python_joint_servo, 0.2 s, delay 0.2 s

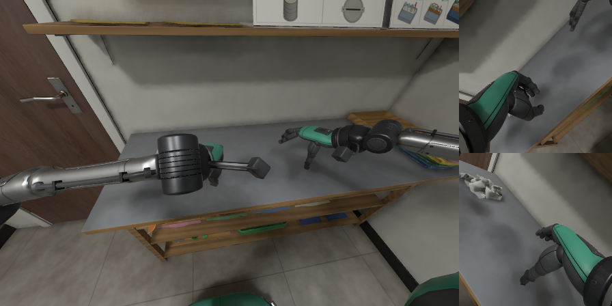R joints 20 98 -23 123 83 -22 9, 493 -293 937, 25 13 -96, 86 43 28, 96, tips 15 -12 123, 21 106 124, 4 107 126, -13 107 122, -28 105 102. L joints 83 31 -78 132 38 -94 80, 412 -25 961, 13 -6 -99, -97 22 -13, 27, tips 15 -26 124, 21 -68 126, 4 -68 125, -12 -68 121, -28 -70 109. Torso joints 225. Base. Head -9 34. Camera 151 -14 1281, 72 -12 -68, -15 -99 2
right.servo_j([0.343, 1.716, -0.408, 2.146, 1.452, -0.392, 0.156])
right.gripper.move(0.096)
right.move_thumb(0.015, -0.012, 0.123)
right.move_index(0.021, 0.106, 0.124)
right.move_middle(0.004, 0.107, 0.126)
right.move_ring(-0.013, 0.107, 0.122)
right.move_little(-0.028, 0.105, 0.102)
left.servo_j([1.448, 0.543, -1.361, 2.300, 0.664, -1.640, 1.390])
left.gripper.move(0.027)
left.move_thumb(0.015, -0.026, 0.124)
left.move_index(0.021, -0.068, 0.126)
left.move_middle(0.004, -0.068, 0.125)
left.move_ring(-0.012, -0.068, 0.121)
left.move_little(-0.028, -0.070, 0.109)
torso.move(0.225)
base.move(0.000, 0.000, 0.000)
head.move(-0.151, 0.600)

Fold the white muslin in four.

right.servo_j([0.353, 1.501, -0.321, 2.178, 1.229, -0.629, 0.287])
right.gripper.move(0.078)
right.move_thumb(0.015, 0.002, 0.124)
right.move_index(0.021, 0.091, 0.125)
right.move_middle(0.004, 0.093, 0.125)
right.move_ring(-0.013, 0.094, 0.122)
right.move_little(-0.028, 0.095, 0.107)
left.servo_j([1.426, 0.647, -1.342, 2.329, 0.679, -1.579, 1.338])
left.gripper.move(0.039)
left.move_thumb(0.015, -0.020, 0.124)
left.move_index(0.021, -0.074, 0.126)
left.move_middle(0.004, -0.074, 0.125)
left.move_ring(-0.012, -0.074, 0.121)
left.move_little(-0.028, -0.076, 0.109)
head.move(-0.154, 0.600)
